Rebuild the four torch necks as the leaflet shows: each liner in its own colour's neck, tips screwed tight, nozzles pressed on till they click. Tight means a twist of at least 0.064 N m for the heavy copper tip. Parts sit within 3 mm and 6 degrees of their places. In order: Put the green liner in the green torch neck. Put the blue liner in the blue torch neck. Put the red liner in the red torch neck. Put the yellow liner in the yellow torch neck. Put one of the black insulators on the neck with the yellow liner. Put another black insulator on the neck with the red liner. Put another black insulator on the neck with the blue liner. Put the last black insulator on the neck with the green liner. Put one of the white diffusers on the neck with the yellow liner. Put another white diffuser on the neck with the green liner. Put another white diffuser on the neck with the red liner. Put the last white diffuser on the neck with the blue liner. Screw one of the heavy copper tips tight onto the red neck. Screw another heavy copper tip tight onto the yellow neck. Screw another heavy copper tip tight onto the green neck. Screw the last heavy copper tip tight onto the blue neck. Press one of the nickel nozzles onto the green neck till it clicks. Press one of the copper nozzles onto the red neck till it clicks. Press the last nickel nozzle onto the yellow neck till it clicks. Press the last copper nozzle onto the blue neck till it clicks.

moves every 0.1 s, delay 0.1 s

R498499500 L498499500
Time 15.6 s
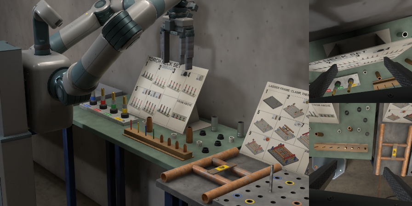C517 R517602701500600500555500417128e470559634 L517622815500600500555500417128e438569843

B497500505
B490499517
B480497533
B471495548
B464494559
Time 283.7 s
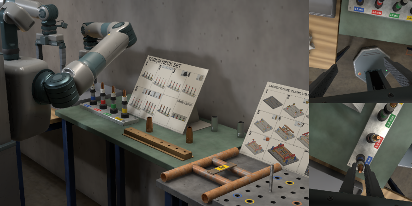C517 R419659858500600500454500411022e463588785 L379633814500600500583500444128e304559851

R501500499500437500500
R500499499500437500500e501511504
R500500498500437499500
R500499498500437499500
R500499498500436499500
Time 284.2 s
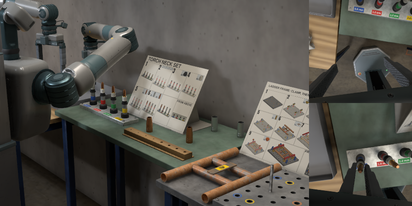C517 R419659858500600500547500412022e465593786 L379633814500600500583500444128e304559851

R500499499499438500500
R500499499499454500500
R500499499500475500500
R500499498
R500499498500498500478
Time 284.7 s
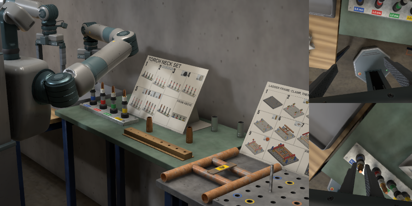C517 R419659859500600500596500471022e465597787 L379633814500600500583500444128e304559851

R501499498500500500500
hold
hold
hold
hold
R501499499500522500500
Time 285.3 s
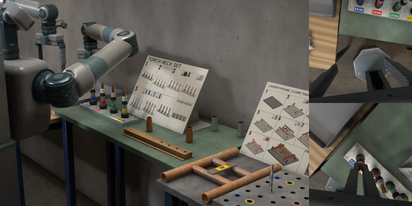C517 R419659858500600500596500473012e465597787 L379633814500600500583500445128e304559851

R501499499500544500500e497493499
R501499499500559500500
R501499499500563500500
R501499499500564500500
R501499498501564500500
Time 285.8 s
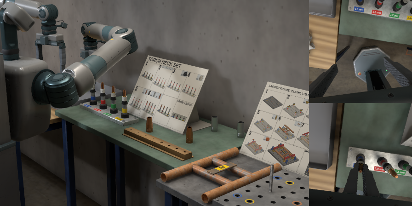C517 R419659858500600500556500417012e465594786 L379633814500600500583500445128e304559851

R501499498501564500500e496488499
R501499498500564500500
R501499498500564500500
R501499498500564500500
R501499498500564500500
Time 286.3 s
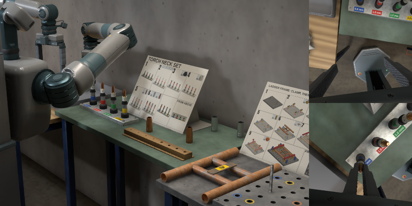C517 R419659859500600500463500407012e463589785 L379633814500600500583500445128e304559851

R501499498500564500500
R501499498500564500500e492486498
R501499498500564500500
R501499497500564500500
R501499497500564500500
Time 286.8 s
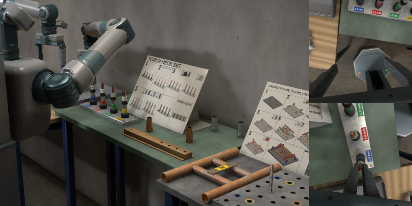C517 R419659859499600500402499478012e461583784 L379633814500600500583500444128e304559851

R501499497500564499500
R501499497500564500500
R500499497500564500500e487485499
R500499497500563500500
R500499497500563500500
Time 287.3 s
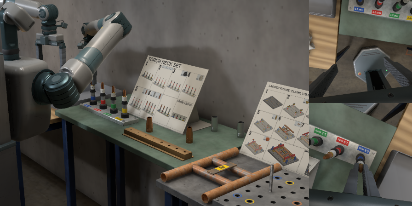C517 R419659859500600500427500568012e457577783 L379633814500600500583500445128e304559851

R500499498500564500500
R500499498500564500500
R500499498500564500500
R500499498500564500500e479484500
R500499498500560500500
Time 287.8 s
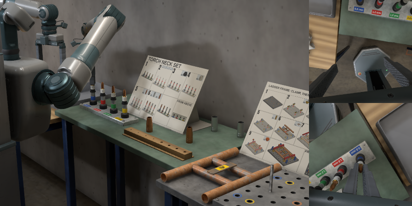C517 R419660859500600500515500599012e451570782 L379633814500600500583500444128e304559851

R500499498500543500500
hold
hold
hold
hold
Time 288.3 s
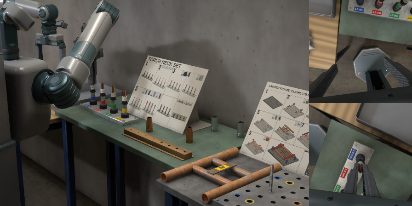C517 R419660859500600500558500582012e445565781 L379633814500600500583500444128e304559851

R501499498500500500514
hold
hold
R500499499
R500497499
R500489499500501500500
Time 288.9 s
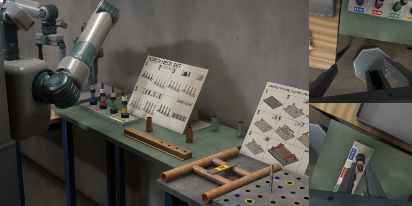C517 R419660858500600500558500582026e445565781 L379633814500600500583500444128e304559851

R500477498501502501500
R502460496501503501500
R506446493501504501518
R514441486501505501500
R524443479501505502500
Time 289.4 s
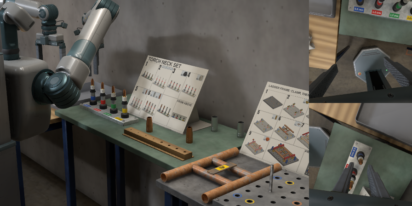C517 R420645857499600501561500579044e445560778 L379633814500600500583500445128e304559851

R534452471501505502500
R541461465501505502500
R546470461501506502500
R549478458501506502500
R550485457501505501500
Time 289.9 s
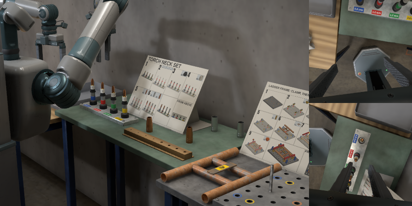C517 R437627844496600503568500574044e456549761 L379633814500600500583500445128e304559851

R551490456501505501500
R551494456501505501500
R552497456501505501500
R552500456501505501500
R551502456501505501500e541515454
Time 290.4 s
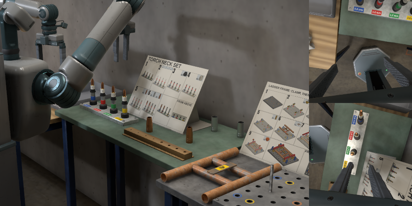C517 R459623825495600506573500568044e472546739 L380633814500600500583500444128e304559851

R551504456501505501500e545524455
R551506456501505502500e545529455
R552507456501505502500e538528455
R551508456501505501500e536532456
R550509457501505501500e532532457
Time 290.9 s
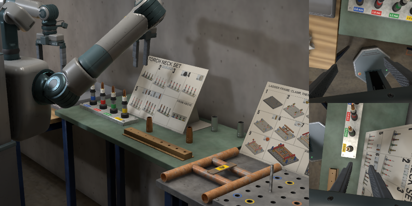C517 R483626806492599509578500562044e491555717 L380633813500600500583500444128e304559851

R550510458501506501500e530536458
R550510458501506501500e526537460
R551510458501505500500e522536461
R551511458501505500500e521539463
R551512459501505500500e517537465
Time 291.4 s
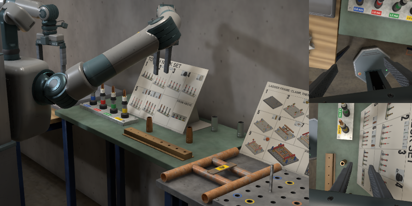C517 R506630788492599512583500556044e504570696 L380633813500600500583500444128e304560851

R551513459501505501500e513533468
R551513460501505501500e508527470
R551514461501505501500e506525474
R551515463501506500500e507530478
R552517464501506500500
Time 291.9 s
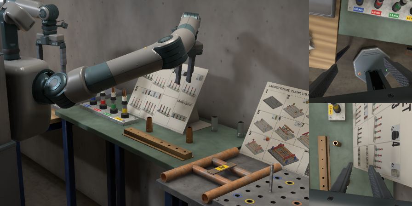C517 R529637770490598516587501549044e509585681 L380633813500600500583500444128e304559851

R553519466501505500500
R553524471502505500500
R551528478502505500500
R543535495502505500500
R533541513501505499500
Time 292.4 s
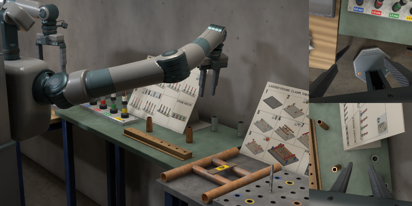C517 R552647757490598519591501542044e512596675 L380633813500600500583500445128e304559851

R522546529501505499500
R515547536501505499500e507507535
R508541531502505500500
R504531521
R501517511
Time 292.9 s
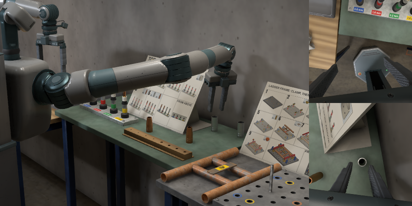C517 R562667768491597521594501535044e515600686 L380633814500600500583500445128e304559851

R499507505501501499500
hold
hold
hold
hold
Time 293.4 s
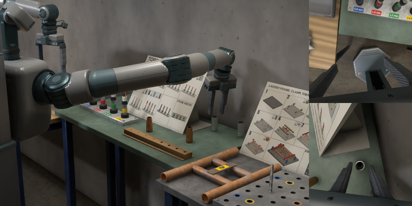C517 R562671770492597522594500534044e515602688 L380633813500600500583500444128e304559851

hold
R498498500
R497497501
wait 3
R497503500
R497510500
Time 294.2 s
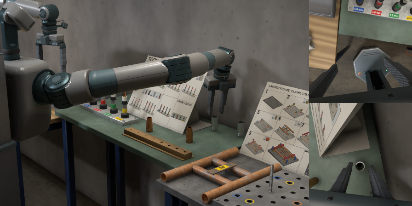C517 R562670771492597522594500534044e515602688 L380633813500600500583500444128e304559851

R497521500e503513502
R499529500e504518503
R499530500
R499525500
R498514500
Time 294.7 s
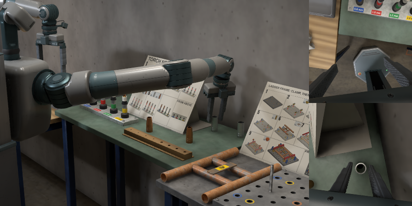C517 R561680771492597522594500534044e516607688 L380633813500600500583500445128e304559851

hold
hold
R499499499500500500460
R499499499500500500460
R499499500500500500471
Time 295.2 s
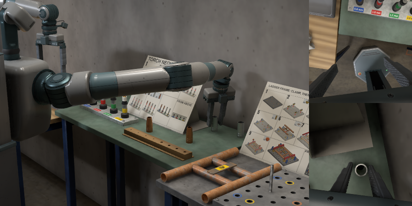C517 R561684771492597522594500534029e516608687 L380633813500600500583500444128e304559851

hold
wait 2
R497490496500498500500
R496480491500496500500
R493466479500493500500
R489456468500491500500
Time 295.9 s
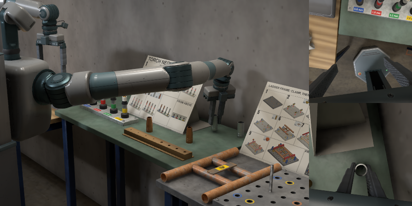C517 R561680769491597522593500537027e516608686 L380633813500600500583500444128e304559851

R483452463500489500500
R476452466500488500500
R464456482500488500500
R453461499499488500500
R445467515499488501500e497486500
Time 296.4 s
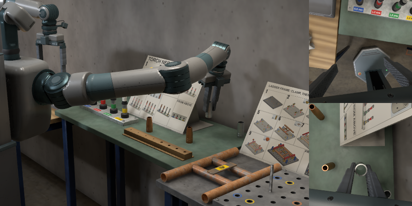C517 R551661757488597521586499552027e513605672 L380633813500600500583500445128e304559851

R442472523499488501500
R442476528500488501500
R442479531500488501500
R443481533500488501500
R443482535500488501500e500479529
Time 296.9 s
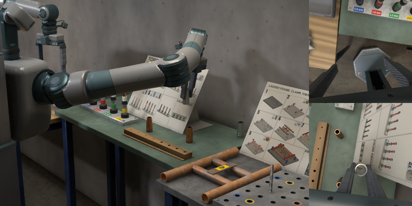C517 R527650768485597518575500566027e513600674 L380633813500600500583500445128e304559851

R444483537500488501500e499478532
R444484537501488500500e498477534
R444485537501488500500
R445486537501488500500
R445487537500488501500
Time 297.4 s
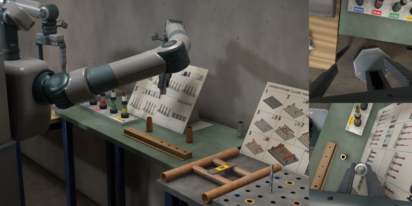C517 R503643784482597515562500579027e512590688 L380633813500600500583500444128e304559851

R445488538500488501500
R445488538500489501500e491480548
R445488538500489500500e488480549
R445489538501488500500e486481550
R445491538501488500500e484485552
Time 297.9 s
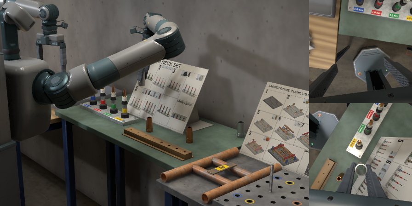C517 R479639801479597510547500588027e509581708 L380633813500600500583500444128e304559851

R445494538501488501500e482487553
R445496538500489501500
R446501537500489500500
R449507535501489500500
R462514526501491500500
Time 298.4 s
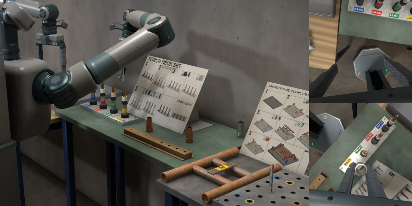C517 R455637818478597506530501595027e501575731 L380633814500600500583500444128e304559851

R477518515501493501500
R490513506
hold
R499501499
hold
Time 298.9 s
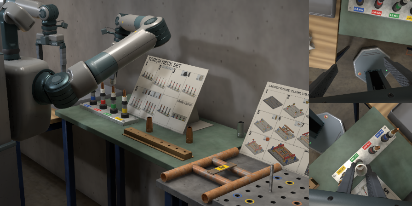C517 R448643824476597505522500597027e497577742 L380633813500600500583500444128e304559851

hold
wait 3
R500499498
hold
hold
hold
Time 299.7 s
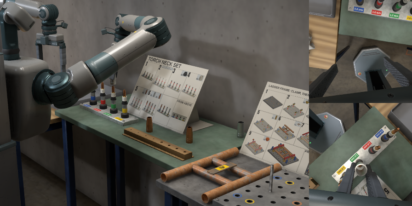C517 R448643824476597505522500597027e497577742 L380633813500600500583500445128e304559851

R499509499
R499520499
R499530499
R500532499
R500531499
R500527499
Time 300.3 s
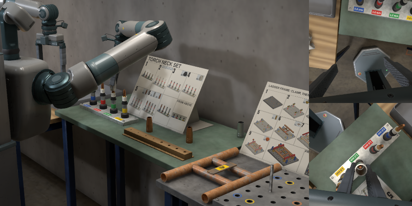C517 R447652824476597505522500597027e499581743 L380633814500600500583500444128e304559851

R499523499
R499521499
R499517499
R500511499
R500502499
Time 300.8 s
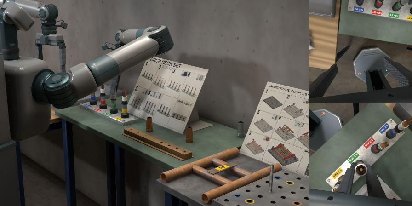C517 R447661824476597506522500597027e500586744 L379633813500600500583500444128e304559851

R500498499
R500497499
hold
hold
R500497499500500499517
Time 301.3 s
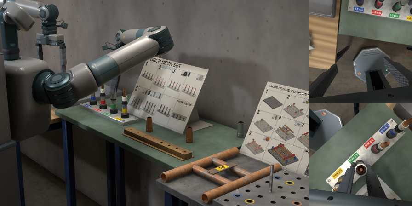C517 R447661824476597505522500597027e500586744 L380633814500600500583500445128e304559851

hold
hold
R499499499
R499498499
R499490499500498500500
R499479499500496499500
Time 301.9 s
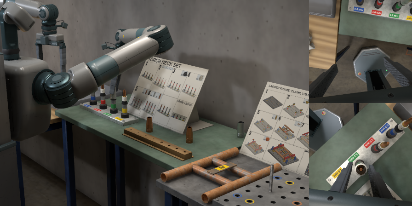C517 R448660824477597505522500597044e500585744 L380633814500600500583500444128e304559851

R500462498500492498500e491482501
R503448495500490497500
R511444487500488497500
R521449477500488497500
R532464466499487497500
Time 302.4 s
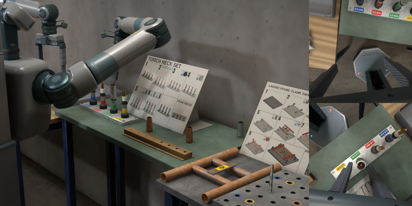C517 R449644822479598503511500599044e497577742 L379633814500600500583500444128e304559851

R540478458499487497500
R543492454499487497500
R544501453500487497500
R544508453500488497500e519515456
R544512454500488497500e518516455
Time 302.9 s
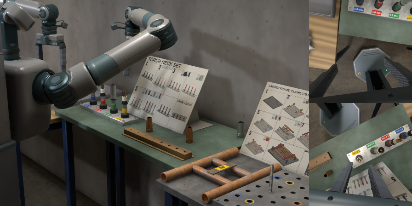C517 R466635805483599499491500600044e504578725 L380633813500600500583500444128e304559851

R543515454500488497500
R543517455500487496500
R542520454500487496500
R542521455500487496500
R542522455500487497500
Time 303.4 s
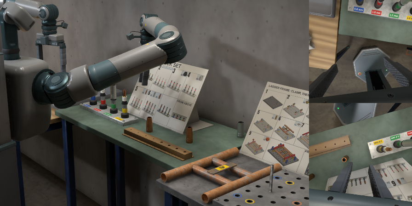C517 R485642785488599497472499596044e511586704 L380633813500600500583500444128e304559851

R541522456501487497500e506525456
R541522456501488497500e503524455
R541522456501488497500
R541522456501488496500
R541523456501487496500
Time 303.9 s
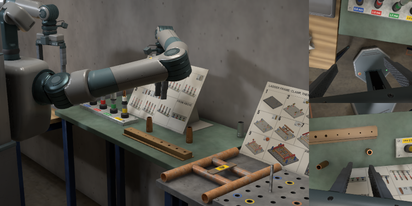C517 R504652765493600497454499589044e514598683 L380633813500600500583500444128e304560851

R541523457501487497500
R541523457501488497500
R540524457501488497500
R538524459501488497500
R529522468501490497500
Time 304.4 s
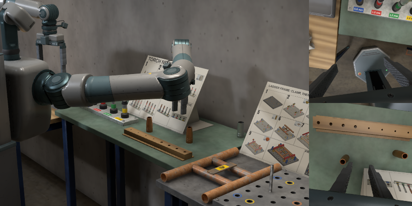C517 R523663746497600499438499578044e512611664 L380633813500600500583500445128e304560851

R519518478501493498500
R509510489
R503504496
R500500499500499499500
R499499500
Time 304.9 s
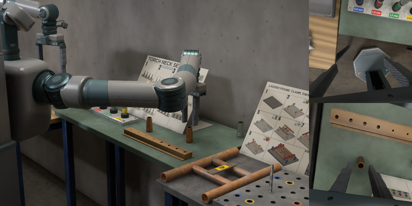C517 R532670737499600500430499571044e509616656 L380633813500600500583500445128e304560851

hold
R498499500
R498504500
R498512501
R498526500
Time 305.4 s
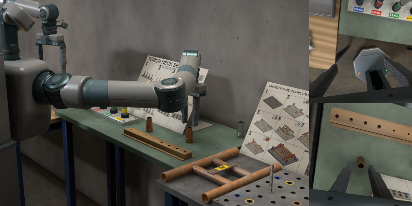C517 R532672737500600500430500571044e509617656 L380633813500600500583500444128e304560851

R498537500e499504498
R498538499
R499531500
R498518500
hold
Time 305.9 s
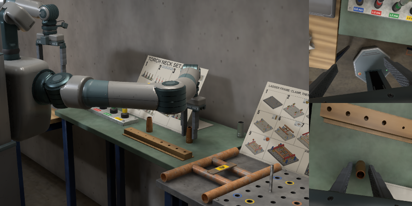C517 R532686737500600500430500571044e509618655 L380633813500600500583500444128e304559851

R499501499
R499499499500500500460
R499499499500500500460
R499498500500500500472
hold
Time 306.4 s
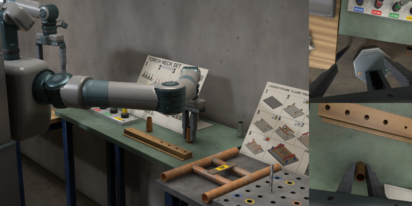C517 R532687737500600500430500571027e509619655 L380633813500600500583500444128e304559851

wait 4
R498498500
hold
hold
hold
R496489502500499500500
R493479506500497500500
R484468516500493499500
R474463527500490499500
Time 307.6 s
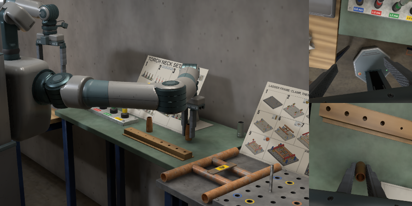C517 R530683739500600500428500570027e509618656 L380633813500600500583500444128e304559851

R465462536500489500500
R461465540500489500500e510476536
R458468541500489501500e509473540
R457471542500488501500e508473543
R457472543500488501500e506473546
